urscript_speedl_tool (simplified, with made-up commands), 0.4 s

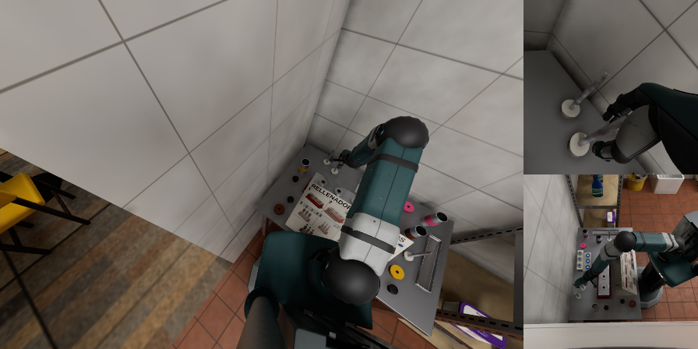R 449 829 562, 3 100 3, 42 -4 91, 34, tips 15 22 124, 24 71 125, 7 72 125. Base. Camera 931, 0 86 51, 100 0 0

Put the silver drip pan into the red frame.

speedl(in_tool([-0.001, 0.004, -0.091, 0.00, 0.00, 0.00]), a=5)
rq_move(203)
set_thumb([0.000, 0.018, -0.001])
set_index([0.000, -0.018, 0.000])
set_middle([0.000, -0.019, 0.000])
set_base([0.000, 0.000, 0.000])
